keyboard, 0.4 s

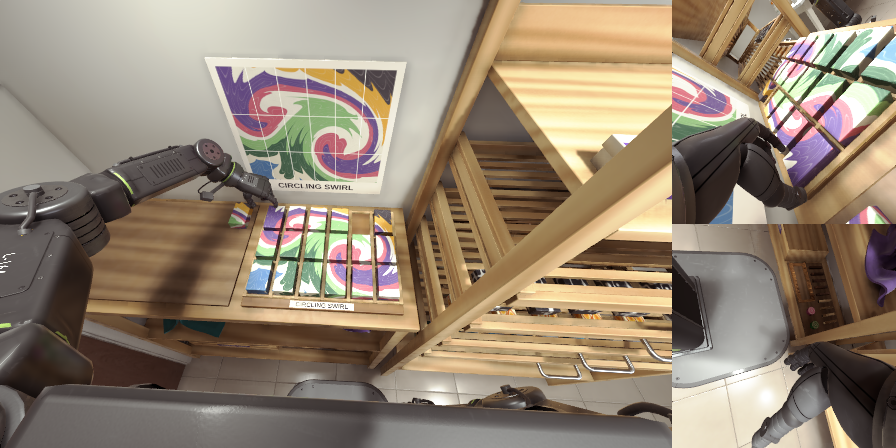R 218 976 -55, 32 80 -51, -43 60 68, 81, tips 13 -10 103, 18 89 104, 3 90 105, -11 90 102, -24 88 86. L -208 545 476, 1 99 16, -100 0 6, 34, tips 12 -7 104, 12 -71 105, 5 -36 62, -8 -34 54, -19 -34 47. Base. Camera 1488, 0 80 60, 100 0 0

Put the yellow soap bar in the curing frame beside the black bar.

L> a55 f22 w5 i1 x1 little 1 1 3
